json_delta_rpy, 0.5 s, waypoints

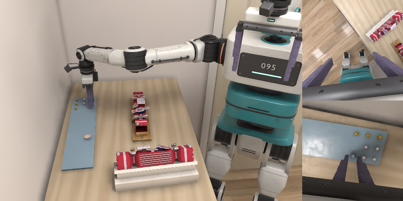R 200 -749 42, 0 0 -100, -85 -53 0, 26. L 372 -13 459, 0 0 -100, 0 -100 0, 128. Base. Camera 1179 25 856, -76 -35 -55, -42 91 0

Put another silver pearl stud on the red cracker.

{"right": {"position": {"x": -0.1, "y": -0.1, "z": -22.0}, "rotation": {"roll": -0.1, "pitch": 0.0, "yaw": 0.0}}}
